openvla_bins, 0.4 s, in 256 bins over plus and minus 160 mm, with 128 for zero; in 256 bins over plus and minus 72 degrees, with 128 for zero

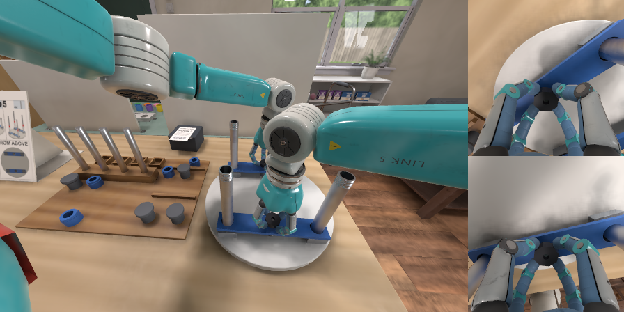R 86 139 347, 0 81 59, 43 53 -73, 30, tips 0 -22 124, 22 0 123, 0 22 123, -22 0 124. L 101 23 510, -1 81 59, 100 -1 3, 27, tips 0 20 123, 20 0 123, 0 -20 122, -21 0 122. Base. Head 32 36. Camera 1174, 0 -81 -59

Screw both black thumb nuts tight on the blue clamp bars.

128 128 128 129 183 168 27 128 132 125 122 128 125 128 122 124 134 128 124 128 128 128 128 152 145 25 128 128 128 128 128 128 128 128 128 128 128 128 128 128 128 128 128
